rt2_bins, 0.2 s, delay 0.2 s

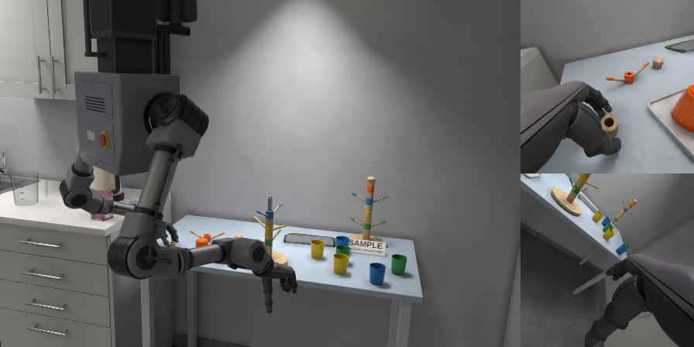R 303 -328 914, 17 -17 -97, 97 22 13, 96, tips 15 -12 123, 26 105 124, 5 106 125, -11 40 66, -27 37 59. L 402 438 827, 25 -38 -89, -83 -55 0, 48, tips 15 -15 124, 23 -78 125, 5 -78 125, -11 -40 66, -27 -37 60. Base. Camera -587 -1201 1568, 66 72 -22, 74 -67 3

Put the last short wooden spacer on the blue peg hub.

0 128 128 128 128 128 128 0 128 128 128 128 128 128 128 128 128 128 128 128 128 128 128 128 128 127 128 128 128 153 128 126 128 128 130 128 128 130 128 128 128 128 128 128 128 128 128 128
